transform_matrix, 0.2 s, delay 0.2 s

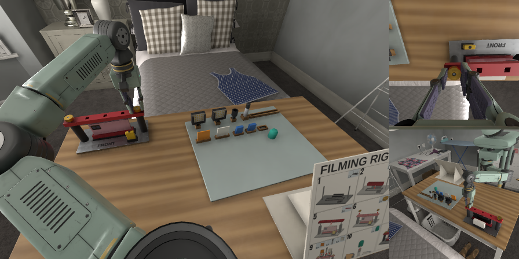R 769 104 148, 0 -1 -100, 0 100 -1, 27. Base. Head -12 46. Camera 235 -16 530, 68 -14 -72, -20 -98 0
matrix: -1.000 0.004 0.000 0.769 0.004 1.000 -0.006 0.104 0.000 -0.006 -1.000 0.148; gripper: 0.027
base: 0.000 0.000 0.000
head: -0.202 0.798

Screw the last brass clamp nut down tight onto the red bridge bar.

matrix: -1.000 0.021 0.000 0.770 0.021 1.000 -0.006 0.104 0.000 -0.006 -1.000 0.148; gripper: 0.037
